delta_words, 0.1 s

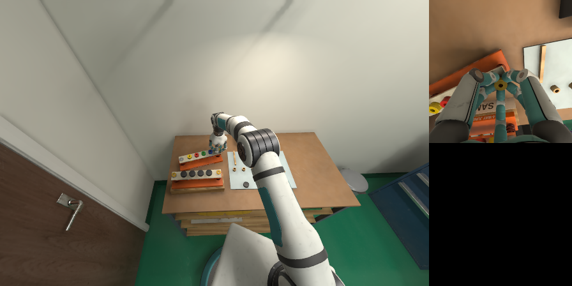R 24 791 622, 0 100 0, 44 0 -90, 20, tips 0 -18 146, 17 -5 146, 11 15 146, -10 15 146, -17 -5 146. Base. Camera 1738, 0 76 65, 100 0 0

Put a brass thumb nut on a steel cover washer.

R near 1 ccw 1 close 14t500502498i497501498m497497498r503497498l503501499
